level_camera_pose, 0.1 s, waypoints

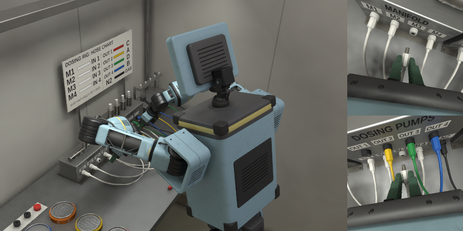R -122 1094 1704, -44 86 25, 47 -1 88, 15. L -242 1131 1458, -47 87 18, 36 0 93, 15. Base. Camera 1218, 2 51 86, 100 -4 0
R469773676456586525547499588015 L439783614453587518536500593015 B500500500

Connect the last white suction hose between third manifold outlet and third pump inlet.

R463789680456586525547499588000 L432790618456587523546500589000 B500500501
